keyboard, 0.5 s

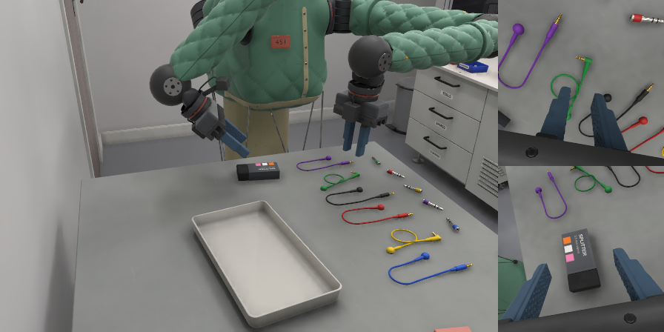R -18 438 967, 72 69 6, 9 -1 -100, 72. L 237 444 957, -6 100 1, 66 5 -75, 25. Camera 526, 0 46 89, 100 0 0

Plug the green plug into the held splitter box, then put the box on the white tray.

R> a1 f7 w5 q1 j1 L> d2 f7 w2 e3 l2
